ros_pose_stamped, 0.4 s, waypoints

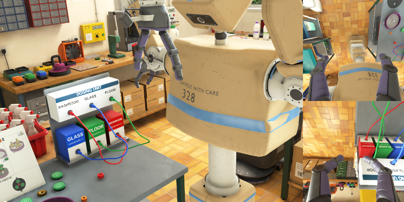R -161 -643 1160, 1 -42 -91, 100 2 1, 50, tips 0 -34 146, 0 33 147. L 340 65 1463, 0 0 -100, 0 -100 0, 126, tips 0 75 146, 0 -74 147. Base. Camera 820 631 1660, -59 -73 -35, -76 65 -7
right_pose: {position: {x: -0.1612, y: -0.6428, z: 1.1599}, orientation: {x: 0.684, y: 0.696, z: -0.150, w: 0.156}}
right_gripper: {position: 0.0500}
right_thumb: {thumb_x: 0.0000, thumb_y: -0.0338, thumb_z: 0.1462}
right_index: {index_x: 0.0000, index_y: 0.0328, index_z: 0.1466}
left_pose: {position: {x: 0.3400, y: 0.0652, z: 1.4628}, orientation: {x: -1.000, y: 0.000, z: 0.001, w: 0.001}}
left_gripper: {position: 0.1261}
left_thumb: {thumb_x: 0.0000, thumb_y: 0.0746, thumb_z: 0.1460}
left_index: {index_x: 0.0000, index_y: -0.0741, index_z: 0.1465}
base: {forward: 0.0000, left: 0.0000, turn_left: 0.000}

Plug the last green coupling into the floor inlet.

finished: true
